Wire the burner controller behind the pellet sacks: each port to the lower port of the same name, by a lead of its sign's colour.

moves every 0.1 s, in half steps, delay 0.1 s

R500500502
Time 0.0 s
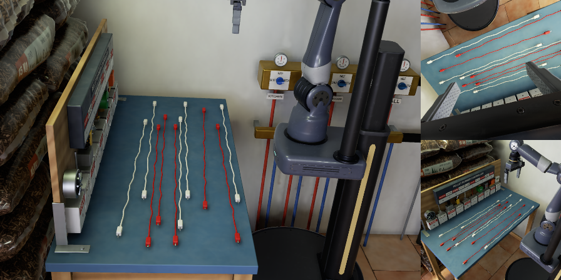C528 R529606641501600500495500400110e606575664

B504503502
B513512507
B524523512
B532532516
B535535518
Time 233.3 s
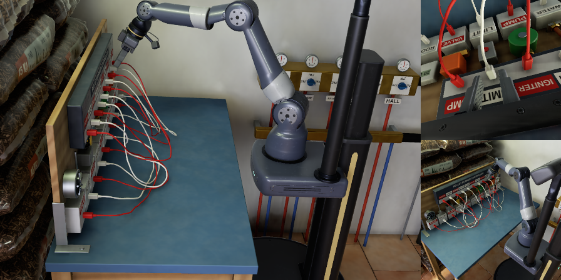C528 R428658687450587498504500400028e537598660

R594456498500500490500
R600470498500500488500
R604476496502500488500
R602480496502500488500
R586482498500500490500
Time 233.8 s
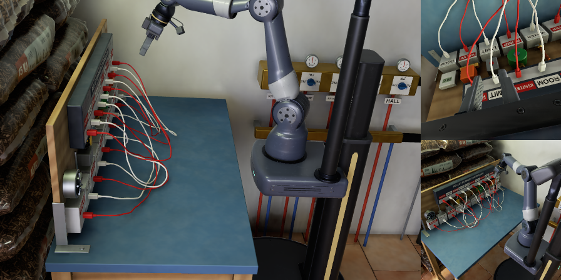C528 R453647687457590498503500400028e556588655

R564488498500500492500
R534494499
R510498500
hold
hold
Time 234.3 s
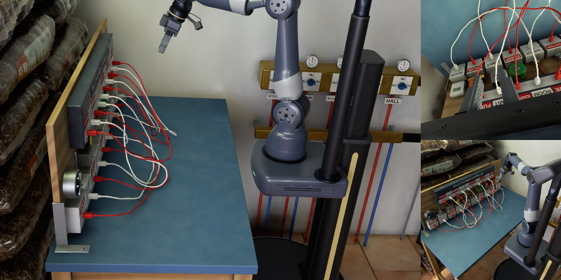C528 R467644686462593499503500400028e566585651

hold
hold
hold
R500500500
hold
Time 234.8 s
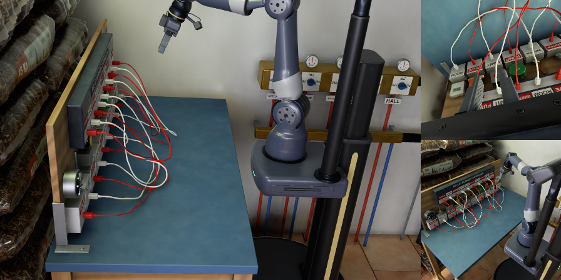C528 R467644686463593499503500400028e566585651

hold
hold
hold
hold
hold
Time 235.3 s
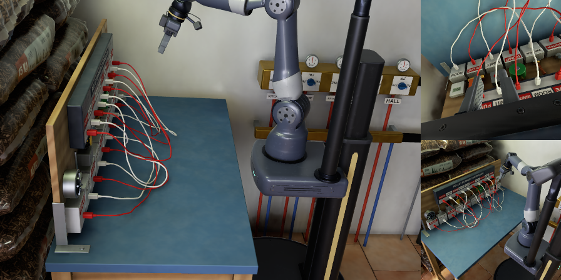C528 R467644686463593499503500400028e566585651

done
